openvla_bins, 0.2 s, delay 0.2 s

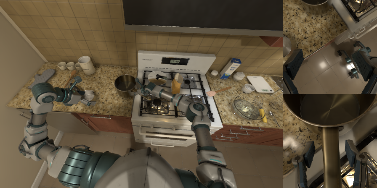R -41 -22 945, -49 8 87, 66 -62 43, 59. L -299 23 632, 37 12 92, 76 53 -38, 96. Base. Camera 884, 0 -57 -82

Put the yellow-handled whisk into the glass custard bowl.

149 120 99 122 137 128 157 128 128 128 128 128 128 255 128 128 128
